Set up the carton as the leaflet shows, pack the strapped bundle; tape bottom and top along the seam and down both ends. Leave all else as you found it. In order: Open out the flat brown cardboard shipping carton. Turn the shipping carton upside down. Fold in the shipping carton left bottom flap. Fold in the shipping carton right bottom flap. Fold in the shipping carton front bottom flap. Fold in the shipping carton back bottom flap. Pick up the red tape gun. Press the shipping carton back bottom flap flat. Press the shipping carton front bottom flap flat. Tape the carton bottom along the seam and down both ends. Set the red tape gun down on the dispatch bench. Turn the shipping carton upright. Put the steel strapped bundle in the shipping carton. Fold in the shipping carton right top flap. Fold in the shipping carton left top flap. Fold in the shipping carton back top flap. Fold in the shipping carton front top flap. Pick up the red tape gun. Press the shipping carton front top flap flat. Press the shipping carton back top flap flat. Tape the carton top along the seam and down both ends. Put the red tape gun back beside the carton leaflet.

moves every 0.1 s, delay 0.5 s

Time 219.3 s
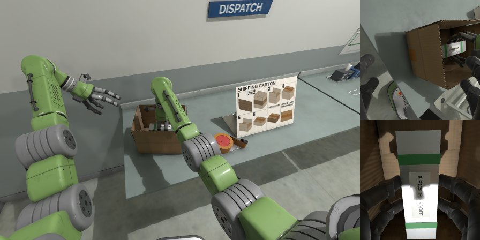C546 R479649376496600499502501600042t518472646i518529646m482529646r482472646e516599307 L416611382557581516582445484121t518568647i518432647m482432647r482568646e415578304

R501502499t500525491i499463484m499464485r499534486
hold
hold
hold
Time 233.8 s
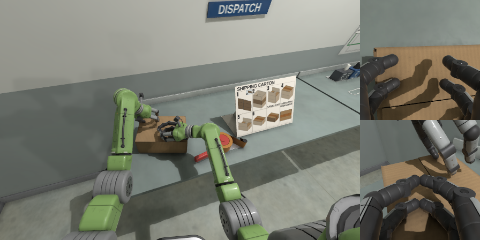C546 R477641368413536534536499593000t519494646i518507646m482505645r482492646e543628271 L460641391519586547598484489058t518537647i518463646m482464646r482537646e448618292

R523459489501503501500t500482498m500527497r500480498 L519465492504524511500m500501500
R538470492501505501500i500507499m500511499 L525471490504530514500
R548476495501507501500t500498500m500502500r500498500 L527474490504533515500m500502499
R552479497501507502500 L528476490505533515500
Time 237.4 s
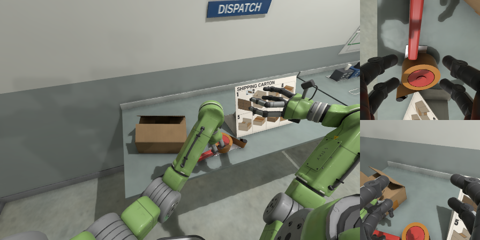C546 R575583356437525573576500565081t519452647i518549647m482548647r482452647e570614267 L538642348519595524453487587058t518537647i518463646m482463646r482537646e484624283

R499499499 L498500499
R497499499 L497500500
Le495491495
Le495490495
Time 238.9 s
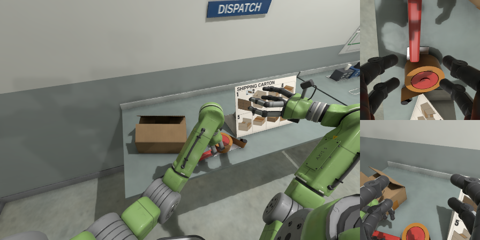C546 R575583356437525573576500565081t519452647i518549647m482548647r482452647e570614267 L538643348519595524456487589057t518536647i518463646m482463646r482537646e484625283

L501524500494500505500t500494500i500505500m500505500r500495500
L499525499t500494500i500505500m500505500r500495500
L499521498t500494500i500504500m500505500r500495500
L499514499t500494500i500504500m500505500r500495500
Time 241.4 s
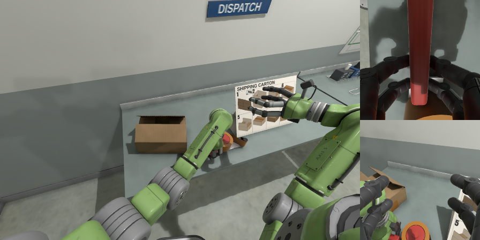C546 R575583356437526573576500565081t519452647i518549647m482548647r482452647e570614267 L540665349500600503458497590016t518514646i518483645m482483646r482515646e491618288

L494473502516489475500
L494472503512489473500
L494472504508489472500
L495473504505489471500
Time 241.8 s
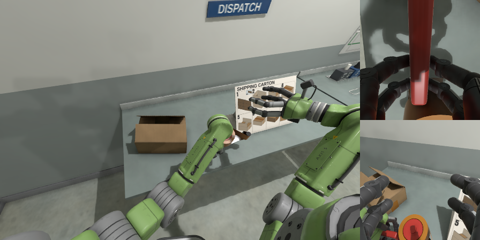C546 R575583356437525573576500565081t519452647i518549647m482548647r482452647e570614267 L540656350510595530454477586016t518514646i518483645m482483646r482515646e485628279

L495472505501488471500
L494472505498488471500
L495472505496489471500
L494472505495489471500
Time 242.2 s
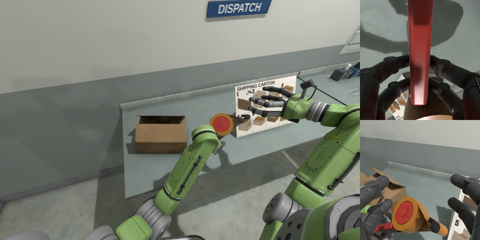C546 R575583356437525573576500565081t519452647i518549647m482548647r482452647e570614267 L539645352533578553434479572016t518514646i518483645m482483646r482515646e475638270

L495471505493490472500
L495471505491490472500
L495471505489490473500
L495471505489490474500
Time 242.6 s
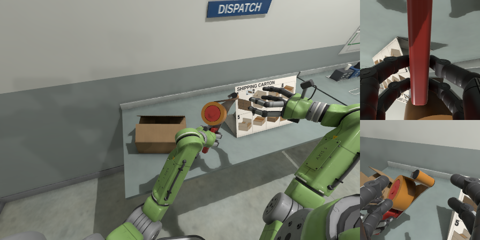C546 R575583356437525573576500565081t519452647i518549647m482548647r482452647e570614267 L538633355552560561420509559016t518514646i518483645m482483646r482515646e468641266

L495471506488490474500
L494471506487490475500
L495470505487490475500
L496471505487490475500
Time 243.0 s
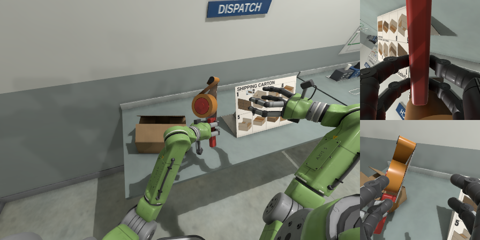C546 R575583356437525573576500565081t519452647i518549647m482548647r482452647e570614267 L536621358563543564424549542016t519514646i518483646m482484646r482515646e465642266

L495472505486490476500
L495472505486490476500t500476488i500532484m500531483e505495510
L495472505486490476500e506495510
L495472505486490476500e506493509
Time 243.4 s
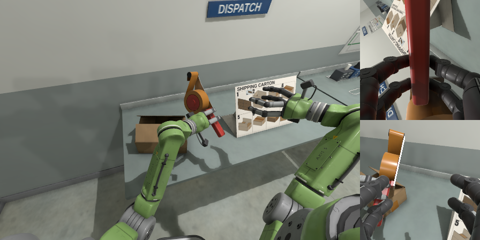C546 R575583356437525573576500565081t519452647i518549647m482548647r482452647e570614267 L535609361568532567444581518016t519514646i518483645m482485646r482516646e464640268

L495472505486489476500e507491508
L495474505486488476500e508492508
L496475505486488476500e510492508
L496476505487488476500
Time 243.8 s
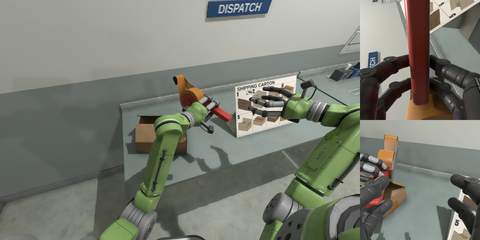C546 R575583356437525573576500565081t519452647i518549647m482548647r482452647e571613267 L533597364567522571477597491016t519514646i518483646m482485646r482516646e466638272

L496477505488487476500
L496479505488486476500
L496481504489486476500
L495483504490485476500
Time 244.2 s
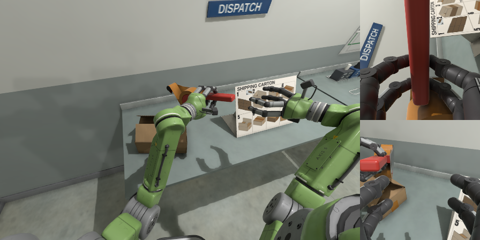C546 R575583356437526573576500565081t519452647i518549647m482548647r482452647e570614267 L531586367562515577516594469016t519514646i518483646m482485646r482516646e468635275

L496486505492484475500
L496488505493483475500
L496492505495482475500
L496495506496482476500t499476487
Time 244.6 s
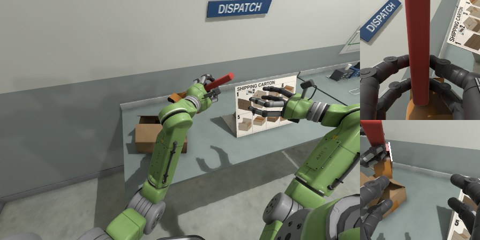C546 R575583356437526573576500565081t519452647i518549647m482548647r482452647e570614267 L530578370553512584549577458016t519514646i518483646m482485646r482516646e473631278

L497500505498482478500
L497502504500483481500
L497504503501486485500
L497503502501490488500
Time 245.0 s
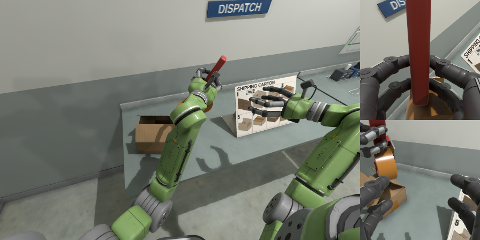C546 R575583356437525573576500565081t519452647i518549647m482548647r482452647e570614267 L528572373537509593581547464016t519514646i518483646m482485646r482516646e479628278

L498502501500494493500
hold
hold
L499499498
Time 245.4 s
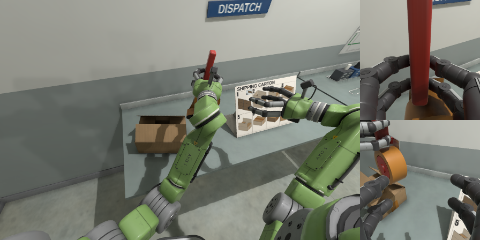C546 R575583356437526573576500565081t519452647i518549647m482548647r482452647e570614267 L526571377511505599599512488016t518514646i518483646m482484646r482516646e484626277

hold
hold
R480508497500496500500e490502496 L499498497502501500500e495498497
R460518496500492500500 L499498497503501500500e495499495
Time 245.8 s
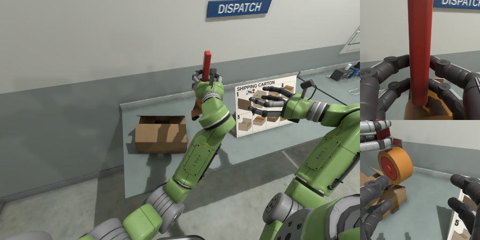C546 R575583356437526573576500565081t519452647i518549647m482548647r482452647e570614267 L526573378502504600600500498016t518514646i518483646m482484646r482515646e487626277

R451522494500490500500 L498498497e498500497
R450523494500489500500 Le500501500
R451522495500489500500
R452522496500489500500
R453522495500489500500
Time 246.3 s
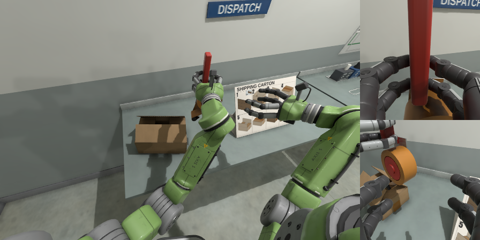C546 R569587356434525571573500568081t519452647i518549647m482548647r482452647e568615266 L526574378503502600600501497016t518514646i518483646m482484646r482515646e486627276

R452522495500489500500
R452522495500489500500
R451522495500489500500
R452522495500489500500
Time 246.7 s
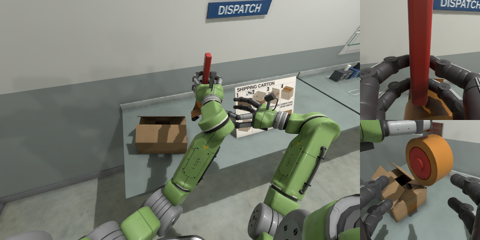C546 R551595355426526562564500577081t519452647i518549647m482548647r482452647e560621263 L526574378503501600600501497016t518514646i518483646m482484646r482515646e486627276

R452522495500489500500 Lt500475486m500533482r500468482
R452522495500489500500
R452521497500490500500
R452517503
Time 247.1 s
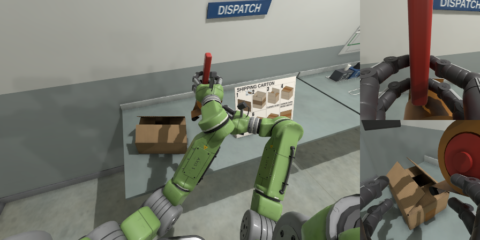C546 R529606353416526548550500587081t519452647i518549647m482548647r482452647e554625260 L526574378503501600600501497016t518514646i518483646m482484646r482515646e485627276

R453511511501500501500
R453505518501504502500
R454502523501507502500 L499500498
R454500526501509502500 L498510498
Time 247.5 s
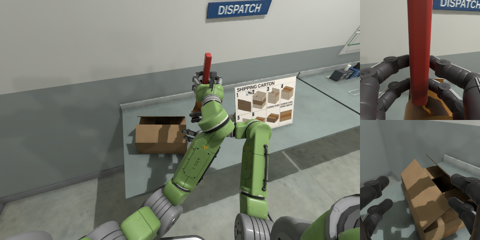C546 R508616352410526534535500594081t519452647i518549647m482548647r482452647e550628259 L526574378503501600600501497016t518514646i518483646m482484646r482515646e486627276

R454500526502509503500 L498521499
R454499526502509503500 L498526499
R455500526502510502500 L498526498
R458502524502509502500 L498526498
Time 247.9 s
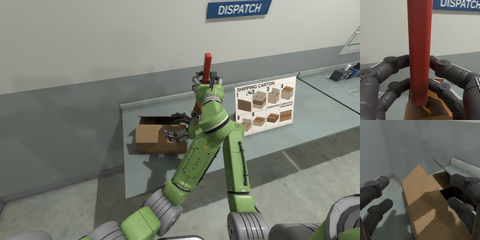C546 R488621358409524534535500594081t519452647i518549647m482548647r482452647e547630262 L526574378503501600600501497016t518514646i518483646m482484646r482515646e486627276

R463506520501508502500 L498527498
R476517514501506502500 L498526499
R488528507 L498527499
R496534502 L499527498
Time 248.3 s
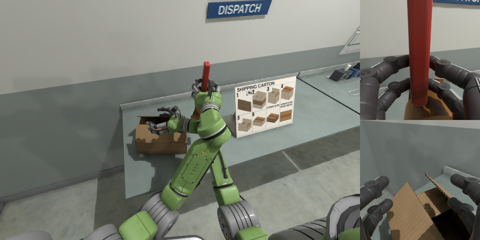C546 R472621368412521543544500590081t519452647i518549647m482548647r482452647e542630268 L526582378503501600600501497016t518514646i518483646m482484646r482515646e483631273

R499533499 L499529498
R500532499 L496526499
R500531499 L492524500
R500528499r500501500 L488516500
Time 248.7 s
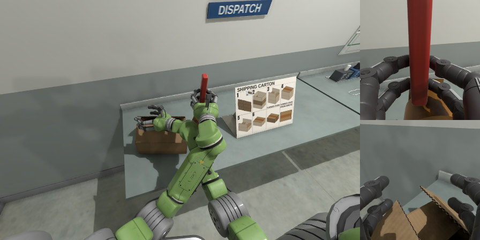C546 R457625378417518552553500585081t519452647i518549647m482548647r482452647e536629274 L526594378503501600600501497016t518514646i518483646m482484646r482515646e479636269

R500525499 L485510500500500501500
R500519498 L487504500500500506500
Rm500502500r500499500 L490500500500500512500
Rm500503500 L491500501500500515500i500532484r500468483
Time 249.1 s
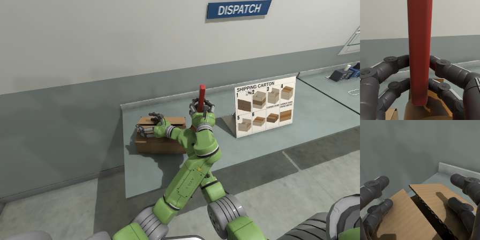C546 R456639379417517553554500584081t519452647i518549647m482548647r482452647e536633274 L524607378503501600600501497016t518514646i518483646m482484646r482515646e475640266

R500516499r500498500 L491500501500500517500m500529484
L491500501500500518500m500526485r500464482
R500516498498500497500m500504500 L490500501500499518500m500524487r500462481
Rr500498499 L491500501500499514500m500521488r500460481
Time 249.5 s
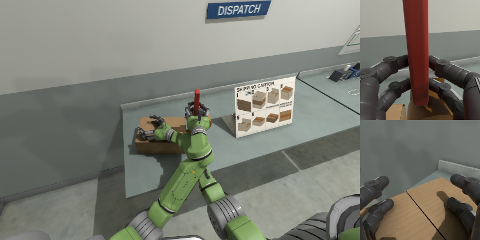C546 R456643379417515554554500584081t519452647i518549647m482546646r482453647e535635274 L520611378503501600600507497016t518514645i518482646m482485646r482517646e470642264

Rm500505500
Li500536483m500518490r500457479
Rm500506500r500498500
L494499501
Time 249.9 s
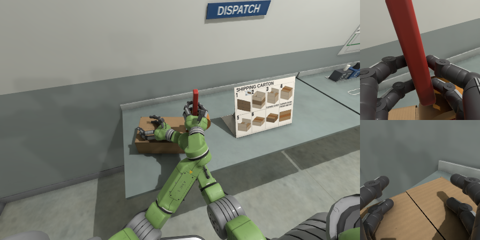C546 R455643380417515554554500584081t519452647i518549647m482546646r482453647e535635274 L518611378504501600597523496017t519513645i518481646m482490644r482523647e469642263

L493492501
Rm500507500r500497500 L491485501500498507500
L490480501
Rm500508500 L489480501500498506500m500517491
L484484501500498503500
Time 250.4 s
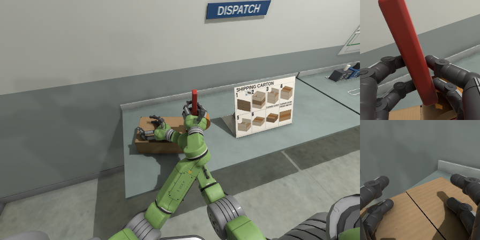C546 R455643380417515554555500584081t519452647i518549647m482546646r482453646e535635274 L517611379504501600596529496017t519512645i518479646m482492644r482525648e468642263

L479488501499499499500
Rm500509500r500496500 L477489501500499496500
L477489501500499496500
L476492501500499497500
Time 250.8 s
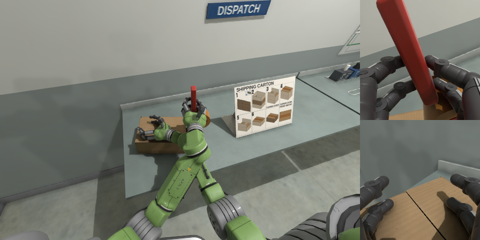C546 R455643380417515554555500584081t519452647i518549647m482546646r482453646e535635274 L516605379503501600596528497017t519512645i518479646m482492644r482526648e469641264

Rm500509500 L476493501500499496500t499478488i500537482m501516492r500456478
Rm500510500r500495500 L476495501499499496500
L477499501499499496500
Rr500494500 L479500501500500495500
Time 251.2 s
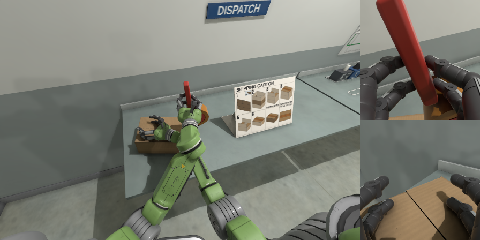C546 R455643379417515554555500584081t519452647i518549647m482546647r482453646e535635274 L509600379502501600599516497017t519512645i518479646m482492644r482526648e468641265

L481503501499500495500
Rr500493500 L483507501499500494500i501539480m501520490r501459478
L483508502499500492500i501537481m501523489r501461479
R500516500r500492500 L477509503499500492500
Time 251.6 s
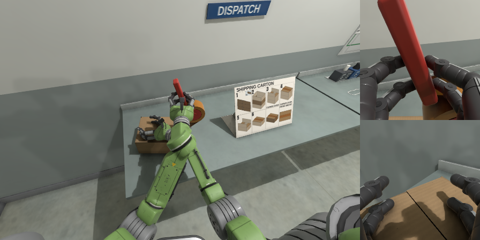C546 R456643380417515554555500584081t519452647i518549647m482547647r482454647e535635274 L503597379502501600600504498017t519512645i518479646m482492644r482525648e465641265

R500514498r500491500 L471509503499500493500i501538481m501524489r501461479
R501504490498498498500 L472508502499500495500t500479488i501537481m501523489
R503494478499496498500m500509499r500490499 L476508502499499498500
R509491463499494498500 L480507501500499499500
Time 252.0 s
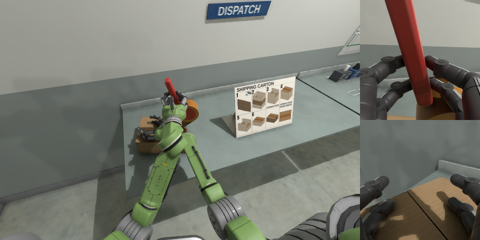C546 R456643380417515554555500584081t519452647i518549647m482548647r482454647e536635275 L495596379503501600599489498017t519511645i518479647m482488645r482520647e463642264

R514491451500493500500m500499500 L481506498500500500500
R520494450500493500500m500493500r500504500 L480506497500500500500
R525496458500493500500m500492500r500506500 L477507498499500499500
R536498476r500506500 L467510500499500497500
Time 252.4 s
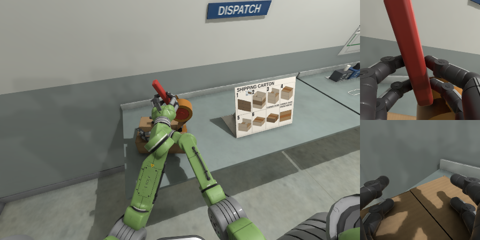C546 R456643376417517553553500585081t519452647i518549647m482554647r482451647e536635272 L484598379503501600597477497017t519511645i518479647m482488645r482520647e458643260

R547499492500497501500m500497500 L458513501499499496500t499480489i501538481m501522490r501461479
R554499499 L453515501499499495500
R556499500 L453515500500500494500
R556498500 L453515499500500495500
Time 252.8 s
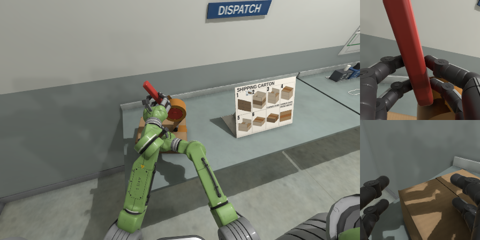C546 R461640359413518546547500588081t519452647i518549647m482554646r482446646e542637258 L477599379503501600596474497017t519511645i518479647m482488645r482520647e455644258

R556498501 L453514499499499495500i501538480m501521491r501460479
R557498501e502498504 L452515499499499495500e492505497
R555500503 L453515499499499495500i501538480m501520491r501459478
R546505513 L454517499499500493500
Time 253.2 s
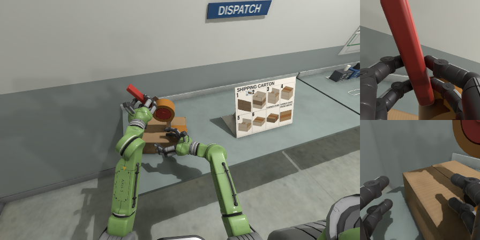C546 R479640353411517542543500590081t519452647i518549647m482549646r482451646e546638250 L461601380503501600593465498017t519511645i518478647m482489645r482521647e451645255

R535509525 L455519500499500491500
R524515537499501499500 L455522500500499488500
R516520545 L456523499500499487500
R511522549 L456523499500500487500
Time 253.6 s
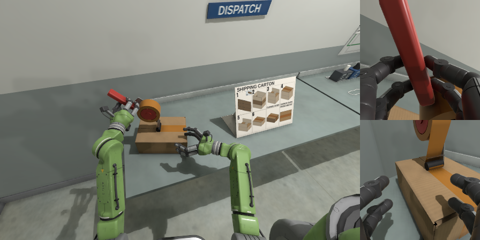C546 R506639352411517542543500590081t519452647i518549647m482548646r482451646e548637250 L439605380503501600587451498017t519511645i518478647m482489645r482522647e447645253

R509522548500502500500 L456521499500500487500i501539480m501520491r501459478
R507520543 L456521498499500486500
R503518534 L458520498499499486500
R496514520 L469515498500499487500
